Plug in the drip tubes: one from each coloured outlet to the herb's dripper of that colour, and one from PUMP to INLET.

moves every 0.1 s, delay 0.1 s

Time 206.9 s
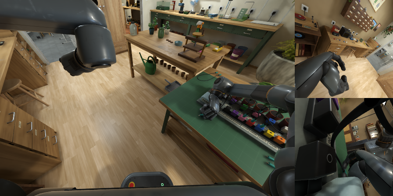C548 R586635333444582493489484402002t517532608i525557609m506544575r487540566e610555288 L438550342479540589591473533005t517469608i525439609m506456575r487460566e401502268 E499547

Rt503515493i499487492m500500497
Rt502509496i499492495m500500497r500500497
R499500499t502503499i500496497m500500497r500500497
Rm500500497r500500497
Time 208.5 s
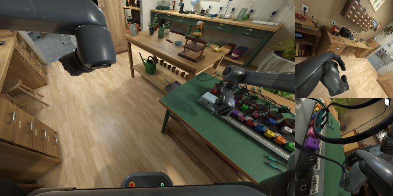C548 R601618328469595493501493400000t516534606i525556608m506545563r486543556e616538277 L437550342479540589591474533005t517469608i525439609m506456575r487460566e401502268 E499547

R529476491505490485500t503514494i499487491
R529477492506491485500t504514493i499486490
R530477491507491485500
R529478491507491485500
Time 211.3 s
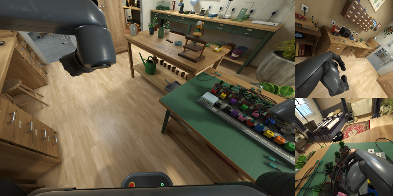C548 R668612315543557570569529433000t517534607i525556608m506545563r486543556e623537224 L438550342479540589591474533005t517469608i525439609m506456575r487460566e401502268 E499547

R500506499
R500506499
R500506500
R500506500
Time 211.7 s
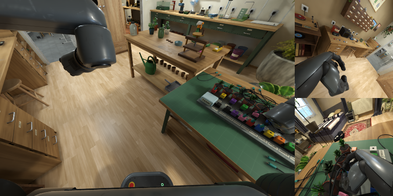C548 R668615316543556570569529434000t517534607i525556608m506545563r486543557e623536226 L438550342479540589591473533005t517469608i525439609m506456575r487460566e401502268 E499547

R500504500
R500503499t502507497e500496505
R500503499t502509496i499492495
Rt502511496i499490494
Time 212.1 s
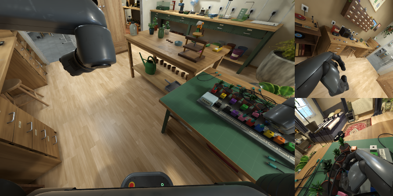C548 R668616316544556570569529434000t517534607i525556608m506545563r486543557e624535227 L438550342479540589591473533005t517469608i525439609m506456575r487460566e401502268 E499547

Rt502512495i499489493
Rt503513494i499487492
R500502501
Rt503510496i499490493
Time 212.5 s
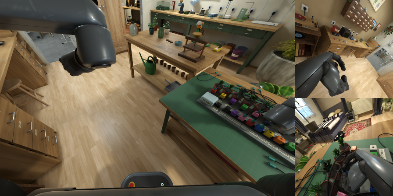C548 R668616316543556570569529434000t517534606i525556608m506545563r486543557e624535227 L438550342479540589591473533005t517469608i525439609m506456575r487460566e401502268 E499547

R501502502t503508498i500491495
Rt502506498i499493495
R501502502i499493496
R501502503t502505499i500494497
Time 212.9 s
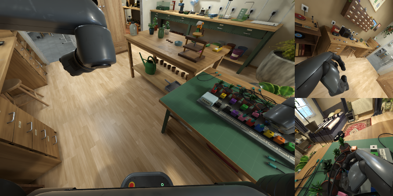C548 R669616316543556570569529434000t517534607i525556608m506545563r486543557e624535228 L438550342479540589591473533005t517469608i525439609m506456575r487460566e401502268 E499547

R502503503
Rt502505499i500495497
Rt501505499
Ri500495498
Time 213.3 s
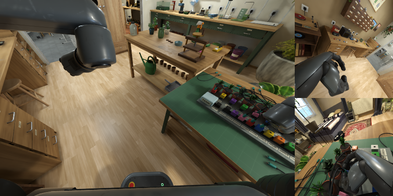C548 R669616317544556570569529434001t518533607i525556608m506545563r486543557e624535229 L438550342479540589591473533005t517469608i525439609m506456575r487460566e401502268 E499547

Rt501504499
Ri500496498
hold
R500502501t501508497i499493496m500499501r500499501
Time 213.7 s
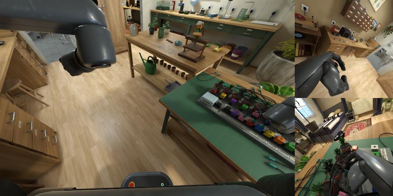C548 R669616317543556570569529434001t518533607i525556608m506545563r486543557e624535229 L438550342479540589591473533005t517469608i525439609m506456575r487460566e401502268 E499547

R500499501t502513494i499489493m500499502
R500497501t503516492i499486491m500500501
R500496500t503515493i499487492
R499496499t503510496i499490495m500501499r500500499
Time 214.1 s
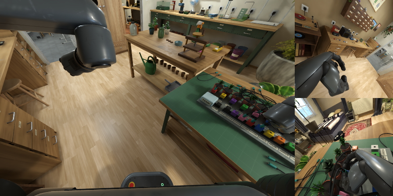C548 R669616317543557570569529434000t516535606i525555608m506545564r486543557e624535228 L438550342479540589591474533005t517469608i525439609m506456575r487460566e401502268 E499547

R498498498t503506498i499494497
R498500498m500500499
R500502498
R500504499
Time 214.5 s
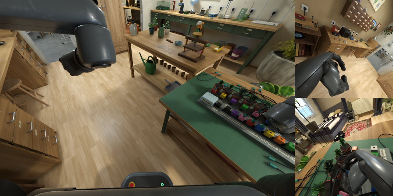C548 R668615316543556570569529434000t516534607i525556608m506545563r486542556e623535227 L438550342479540589591474533005t517469608i525439609m506456575r487460566e401502268 E499547

R500505500
R500504500
Rt503508497i499492496
R500503500t503510496i499491495
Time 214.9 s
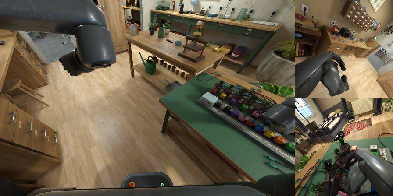C548 R669616316544556570569529434000t516534607i525555608m506545563r486542556e624535228 L438550342479540589591473533005t517469608i525439609m506456575r487460566e401502268 E499547

Rt503512496i499489494
Rt504513495i499488493
Rt504516493i499486491
hold
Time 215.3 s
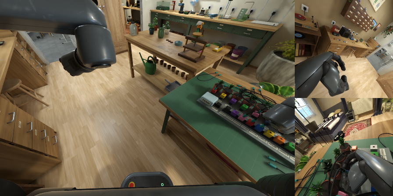C548 R669616316544556570569529434000t516534607i525555608m506545563r486542556e624535228 L438550342479540589591473533005t517469608i525439609m506456575r487460566e401502268 E499547

hold
hold
R500504500
hold
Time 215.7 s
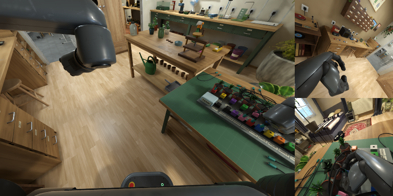C548 R669616316544556570569529434000t516535607i525555608m506545563r486542556e624535228 L438550342479540589591473533005t517469608i525439609m506456575r487460566e401502268 E499547

hold
R500506499
R500508499
R500508499
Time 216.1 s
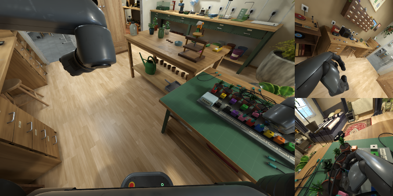C548 R669616317544556571569529434000t516535606i525555608m506545563r486542556e624535229 L438550342479540589591473533005t517469608i525439609m506456575r487460566e401502268 E499547

R500508499
hold
hold
R501504499
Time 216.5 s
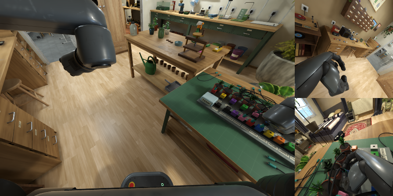C548 R669617317544556571569529434000t516535606i525555608m506545563r486542556e624535229 L438550342479540589590473533005t517469608i525439609m506456575r487460566e401502268 E499547

R501502499
R501501500
hold
hold
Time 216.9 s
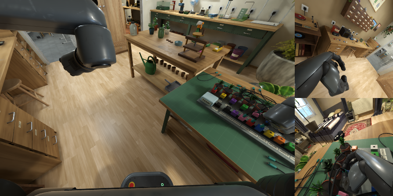C548 R669616316543556570569529434000t516535607i525555608m506545563r486542556e624535228 L438550342479540589591473533005t517469608i525439609m506456575r487460566e401502268 E499547

R500499499
R500496499
R501494499t504513493i499487492
R500493500t503509496i499491495r500501499
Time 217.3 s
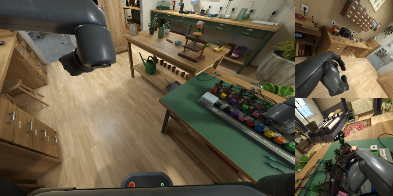C548 R669615316543557570569529434000t515535607i525555608m506545563r486542556e623535227 L437550342479540589591474533005t517469608i525439609m506456575r487460566e401502268 E499547

R500493500t503506498i499493497
R499494499500500499500
R493494493500498495500
R488494487500495492500t503507497r500500501
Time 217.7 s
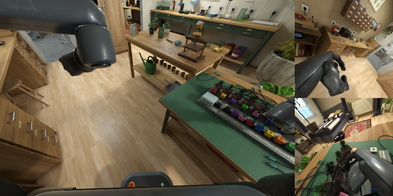C548 R667612315544555571571527435000t516534607i525556609m506545563r486543556e623535224 L437550342479540589591474533005t517469608i525439609m506456575r487460566e401502268 E499547

R491496489500496494500
Re499503494
hold
hold
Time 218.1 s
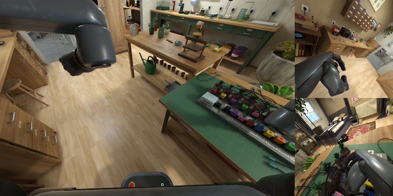C548 R665611312544553572574523437000t516534607i525556609m506545563r486543556e622535220 L438550342479540589591474533005t517469608i525439609m506456575r487460566e401502268 E499547

hold
hold
R507501508499503504500
R514503516497504508500
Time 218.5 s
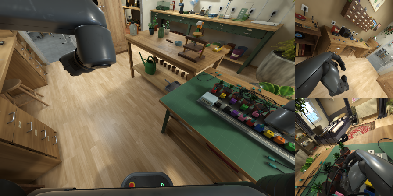C548 R666611313545554571572525436000t516534607i525556609m506545563r486543557e623535223 L438550342479540589591473533005t517469608i525439609m506456575r487460566e401502268 E499547

R511505514498503507500t503508496i499492495
R503506505t503507497i499493496
R500505499
R500505498
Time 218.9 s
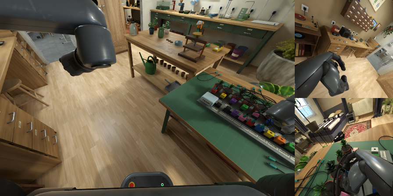C548 R669614317543558569569528433000t516534607i525556609m506545563r486543557e623535227 L437550342479540589591474533005t517469608i525439609m506456575r487460566e401502268 E499547

R500506500
R500507501
R500506500
R500505499
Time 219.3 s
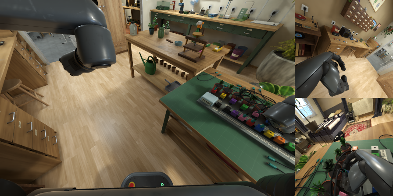C548 R669616317543558569569528433000t516534607i525555608m506545563r486543557e624535229 L438550342479540589591474533005t517469608i525439609m506456575r487460566e401502268 E499547

Rt503509496i499492495
Rt503511495i499490494
Rt503512494i499489493
Rt504514494i499488493
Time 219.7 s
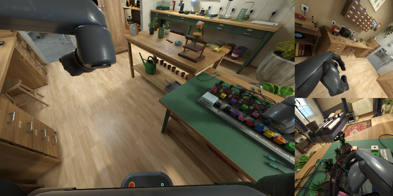C548 R669616317543558569569528433000t516534606i525555608m506545563r486543557e624535229 L438550342479540589591473533005t517469608i525439609m506456575r487460566e401502268 E499547

R500504499t504516493i499486491
R500506499
R500508499
R501508499
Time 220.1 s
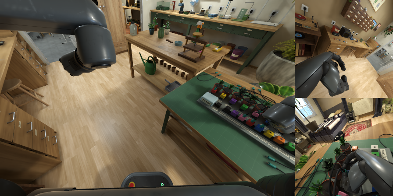C548 R669617317543558569569528434000t516535606i525555608m506545563r486543557e624535230 L438550342479540589591473533005t517469608i525439609m506456575r487460566e401502268 E499547

hold
hold
R501508499
R501509499
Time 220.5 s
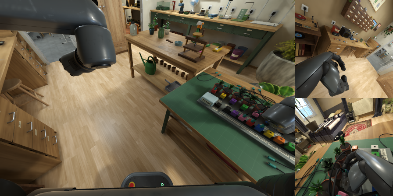C548 R669617317543558569569528434000t516535606i525555608m506545563r486543557e624535231 L438550342479540589590473533005t517469608i525439609m506456575r487460566e401502268 E499547

R501509499
hold
hold
R501506498
